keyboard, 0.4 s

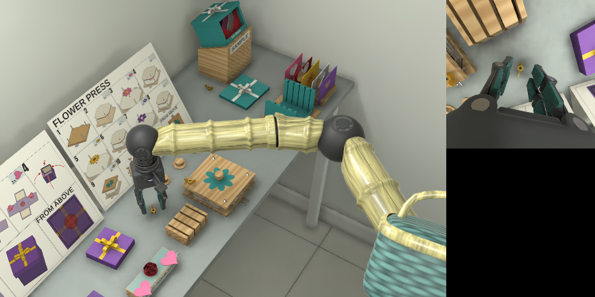R -196 1296 1052, 1 100 0, -96 1 -29, 40. Base. Camera 2143, 0 72 69, 100 0 0

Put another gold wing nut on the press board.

> d1 f23
